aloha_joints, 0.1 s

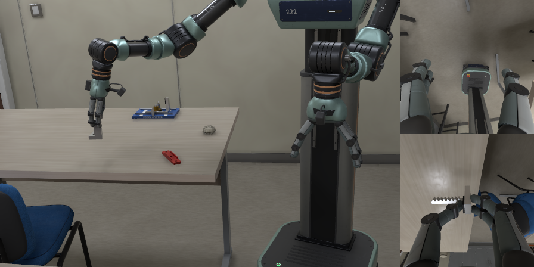R joints 23 44 69 31 -89 -39, 512 -608 910, 9 -20 -98, 92 40 0, 9, tips 0 -14 145, 12 13 146, -12 12 147. L joints 38 -10 70 -8 -108 94, 598 156 925, 0 0 -100, 0 -100 0, 126, tips 0 75 145, 12 -74 147, -12 -74 147. Torso joints 772. Base. Camera 1640 400 1366, -82 -46 -33, -47 88 -6
[0.661, -0.177, 1.224, -0.146, -1.888, 1.635, 1.00, 0.000, 0.075, 0.145, 0.012, -0.074, 0.147, -0.012, -0.074, 0.147, 0.403, 0.774, 1.203, 0.534, -1.561, -0.679, 0.07, 0.000, -0.014, 0.145, 0.012, 0.013, 0.146, -0.012, 0.012, 0.147, 0.772, 0.000, 0.000, 0.000]

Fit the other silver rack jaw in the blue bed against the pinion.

[0.659, -0.178, 1.226, -0.148, -1.889, 1.635, 1.00, 0.000, 0.075, 0.145, 0.012, -0.074, 0.147, -0.012, -0.074, 0.147, 0.403, 0.775, 1.203, 0.536, -1.561, -0.679, 0.00, 0.000, 0.005, 0.136, 0.012, 0.000, 0.141, -0.012, -0.002, 0.140, 0.772, -0.001, -0.001, -0.003]
